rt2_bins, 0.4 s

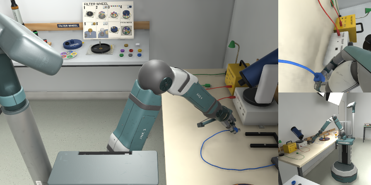R 376 -473 52, -17 -55 -82, 95 -30 0, 5, tips 15 33 124, 16 63 125, 7 44 63. Base. Camera -466 -100 843, 82 4 -57, 2 -100 -3

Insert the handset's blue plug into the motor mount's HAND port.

0 128 128 128 128 129 128 255 128 128 128 128 128 128 128 128 128 154 128 130
